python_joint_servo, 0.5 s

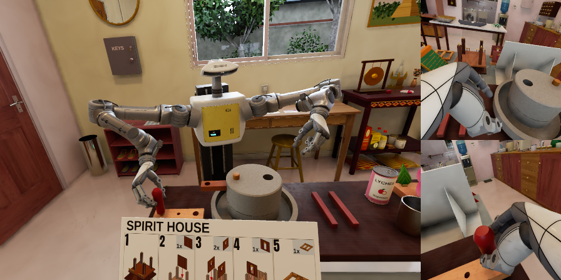R joints 70 99 -72 126 -134 49 -48, 591 -354 99, 52 48 -71, 68 -74 0, 28, tips 15 26 134, 25 70 136, 7 71 135, -11 64 131. L joints 72 91 -60 133 81 -38 85, 581 196 215, 0 -67 -74, -100 1 0, 28, tips 14 -20 134, 17 -82 135, 7 -47 80, -11 -43 71. Torso joints 637. Base. Camera 1190 -239 570, -90 14 -41, 19 98 -7
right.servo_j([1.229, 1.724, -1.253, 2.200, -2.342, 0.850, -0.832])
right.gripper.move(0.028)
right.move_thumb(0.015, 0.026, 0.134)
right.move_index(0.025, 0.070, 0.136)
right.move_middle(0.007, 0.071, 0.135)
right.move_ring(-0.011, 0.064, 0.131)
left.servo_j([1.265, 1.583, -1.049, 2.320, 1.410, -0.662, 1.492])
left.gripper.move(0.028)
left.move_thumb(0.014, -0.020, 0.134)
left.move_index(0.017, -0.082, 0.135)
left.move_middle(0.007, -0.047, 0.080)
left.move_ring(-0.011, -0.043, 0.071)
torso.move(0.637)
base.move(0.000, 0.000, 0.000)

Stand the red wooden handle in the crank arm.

right.servo_j([1.387, 1.711, -1.226, 2.156, -2.095, 0.886, -1.042])
right.gripper.move(0.013)
right.move_thumb(0.015, 0.040, 0.131)
right.move_index(0.024, 0.062, 0.134)
right.move_middle(0.007, 0.067, 0.134)
left.servo_j([1.263, 1.582, -1.051, 2.319, 1.408, -0.660, 1.492])
left.move_index(0.017, -0.081, 0.135)
